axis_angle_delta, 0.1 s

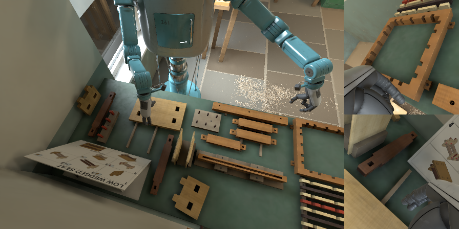R 525 -86 101, -30 4 -95, 94 -13 -31, 96, tips 15 -12 123, 21 106 124, 4 106 125. L 424 653 109, -12 -17 -98, -59 -78 21, 29, tips 15 -17 124, 15 -77 125, 6 -43 75. Base. Camera 891 103 860, -43 -9 -90, -11 99 -5

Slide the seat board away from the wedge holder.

right position: 0.0 0.0 -0.7
left position: 0.0 0.0 -0.1; gripper: 2.9; thumb: 0.0 0.0 0.0; index: 0.0 -0.1 0.0; middle: 0.0 0.0 0.0
